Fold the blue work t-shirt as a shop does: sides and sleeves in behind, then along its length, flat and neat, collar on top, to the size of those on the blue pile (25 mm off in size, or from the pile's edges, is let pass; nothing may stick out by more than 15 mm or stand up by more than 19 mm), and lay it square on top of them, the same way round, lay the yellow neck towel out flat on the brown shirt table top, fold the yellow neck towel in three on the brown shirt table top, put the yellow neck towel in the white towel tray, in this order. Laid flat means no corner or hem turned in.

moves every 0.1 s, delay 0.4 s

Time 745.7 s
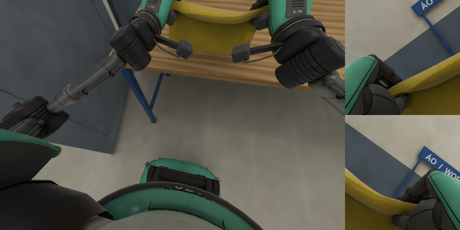C565 R553543343504557582503418557003t515534625i521553626m503552626r488545621l472549609e613563237 L501542354529558576479582446004t516456621i516436626m503438625r487442622l472443609e405568282 E512550

R502470504t504537482 L500470504e507485514
R501472502t504538482i496476489r500498499 L500473503
R501478501t505538481i496475488m502488494 L499478502
R501484500t505539480 L499484501
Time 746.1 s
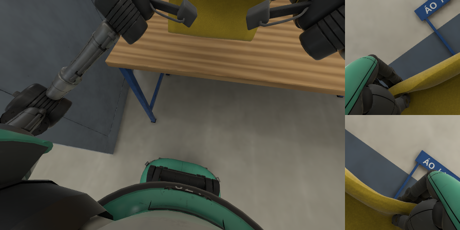C565 R553530346504558582502418558003t515535625i523553626m503552626r488545621l472549609e612558244 L501529357529558576479582446004t516456621i516436626m503438625r487443622l472443609e409563288 E512550

R501490500t505540479i496474487m503488493 L499490501
Rt505541478i496473487m503488493
Rt505542478m502487493
Rt505543477i495472486
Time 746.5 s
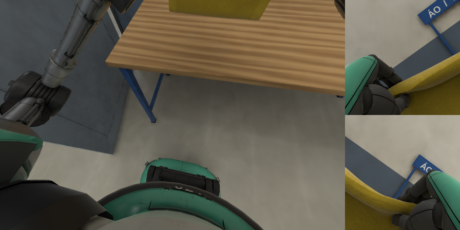C565 R554521347504558582502418557003t515535625i522553627m502552626r488544620l472549609e612554248 L501520358529558576479582446004t516456621i516436626m503438625r487443622l472443609e412559293 E512550

Rt505544476m500486492
Rt505544475i495471485r500498499
hold
hold
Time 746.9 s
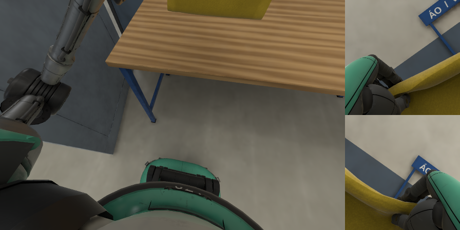C565 R554519347504557582503418557002t516535625i523553627m508552626r488543620l472549609e612554249 L501518358529557577479582446004t516456621i516436626m503438625r487443622l472443609e412558293 E512550

Rt506545475
hold
hold
hold
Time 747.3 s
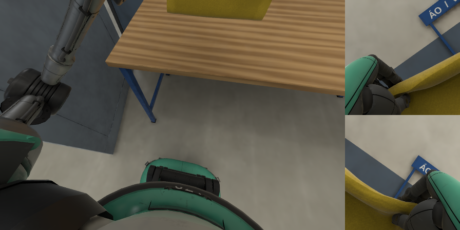C565 R554520347504557582503418557002t515535625i522553627m501551626r488542619l472549609e612554249 L501519358529557577479582446004t516456621i516436626m503438625r487443622l472443609e412558293 E512550

hold
hold
hold
R503500505 L502500505
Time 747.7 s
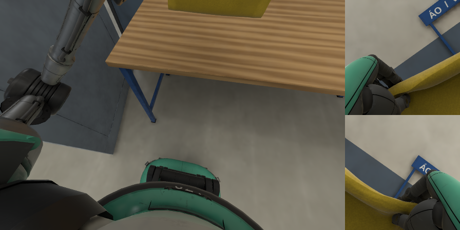C565 R554520347504557582503418557002t515535625i522553627m501551626r488542619l472549609e612554249 L501519358529557577479582446004t516456621i516436626m503438625r487443622l472443609e412558293 E512550

R506500511 L505500510
R510500517 L508501517
R512500521501500500500 L510501522
R514500526e498497505 L512500526501500500500
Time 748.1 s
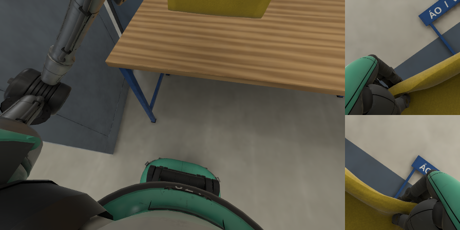C565 R554520348504557582503418557002t515535625i522553627m501551626r488542619l472549609e612554249 L502518359529557577479582446004t516456621i516436626m503438625r487443622l472443609e413558293 E512550

R515500529501501500500e497496508 L513499529
R516499529 L514500530501500499500
R516500529501501500500 L514501530501500499500e517496508
R516499530502501500500 L514500530502500499500e517494508
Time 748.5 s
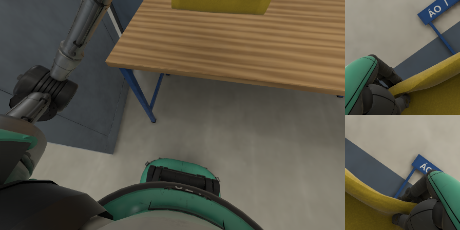C565 R558520357504557582502418557002t515535625i522553627m501551626r488542619l472549609e611554251 L506519367529557577479582447004t516456621i516436626m503438625r487443622l472443609e418558296 E512550

R515499530 L514499529
R516500529 L514500529
R516500529501501500500 L515500530501500500500
R516500530502501500500 L515501530
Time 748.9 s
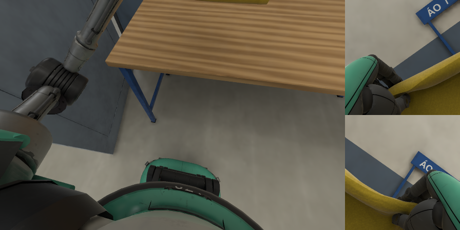C565 R564520369504556583503417556002t515535625i522553627m501551626r488542619l472549609e608552255 L512519380530556577480583448004t516456621i516436626m503438625r487443622l472443609e426556300 E512550

R516500530 L514500530502500499500
R515500529 L514501530
R515500529e490490514 L514500529
R516500529502501500500e489488514 L514500529501501500500
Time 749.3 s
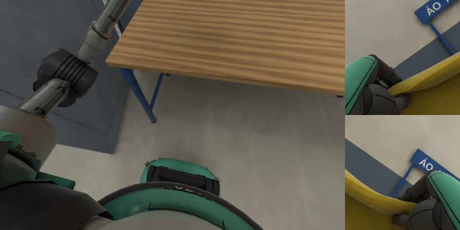C565 R571519382505555583504417555002t515535625i522553627m501551626r488542619l472549609e604551261 L519518393530556577479583448004t516456621i516436626m503438625r487443622l472443609e435553303 E512550

R515500529e487488515 L514500529
R514499527 L513500527
R513500524 L511501524501500499500
R510500519501501500500 L509500519
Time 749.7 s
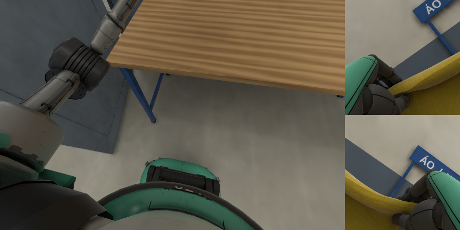C565 R577520395505554584504416554002t515535625i522553627m501551626r488542619l472549609e600546267 L525519405531555578479584449004t516456621i516436626m503438625r487443622l472443609e445548306 E512550

R507500513 L506500513
R504500506 L502500506501499500500
L500499502
hold
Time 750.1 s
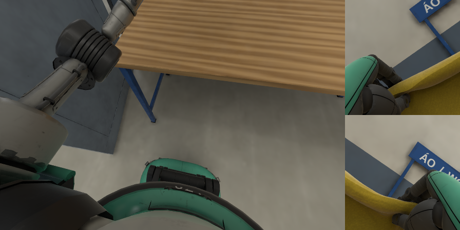C565 R582520405506554584504416553002t515535625i522553627m501551626r488542619l472549609e594541272 L530519416533554578480584450004t516456621i516436626m503438625r487443622l472443609e455541306 E512550

hold
hold
hold
hold
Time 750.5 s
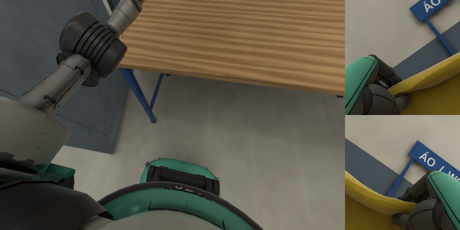C565 R583520407506553584504415553002t515536625i522553627m501551626r488542619l472549609e593540274 L531519417532553578480585451004t516456621i516436626m503438625r487443622l472443609e458540306 E512550

hold
hold
hold
hold
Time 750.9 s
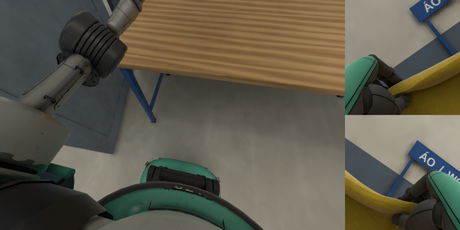C565 R583520407506553584504415553002t515536625i522553627m501551626r488542619l472549609e593540274 L531519418532553578480585451004t516456621i516436626m503438625r487443622l472443609e458540306 E512550

hold
hold
hold
hold
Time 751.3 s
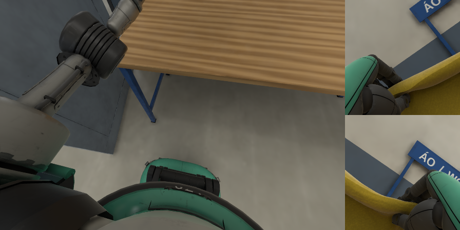C565 R583520407506553584504415553002t515536625i522553627m501551626r488542619l472549609e593540274 L531519418532553578480585451004t516456621i516436626m503438625r487443622l472443609e458540306 E512550

hold
hold
hold
hold
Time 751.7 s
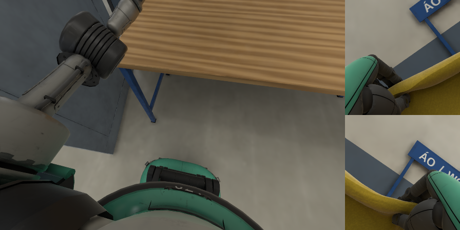C565 R583520407506553584504415553002t515536625i522553627m501551626r488542619l472549609e593540274 L531519418532553578480585451004t516456621i516436626m503438625r487443622l472443609e458540306 E512550

hold
hold
hold
hold
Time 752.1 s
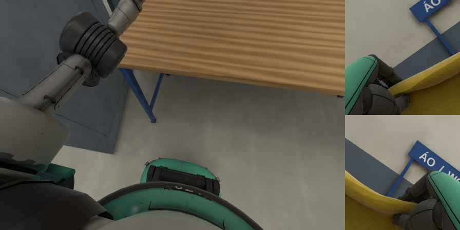C565 R583520407506553584504415553002t515536625i522553627m501551626r488542619l472549609e593540274 L531519418532553578480585451004t516456621i516436626m503438625r487443622l472443609e458540306 E512550

hold
hold
hold
E499499
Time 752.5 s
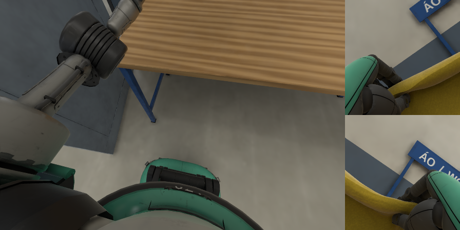C565 R583520407506553584504415553002t515536625i522553627m501551626r488542619l472549609e593540274 L531519418532553578480585451004t516456621i516436626m503438625r487443622l472443609e458540306 E512550

E489486
E468460
E445433
E434419
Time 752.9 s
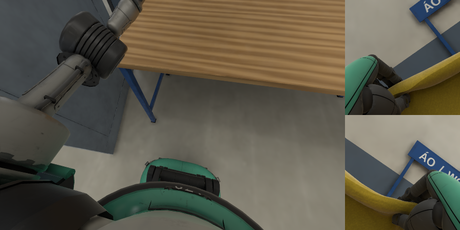C565 R583520407506553584504415553002t515536625i522553627m501551626r488542619l472549609e593540274 L531519418532553578480585451004t516456621i516436626m503438625r487443622l472443609e458540306 E512550

E441428
E462453
hold
hold
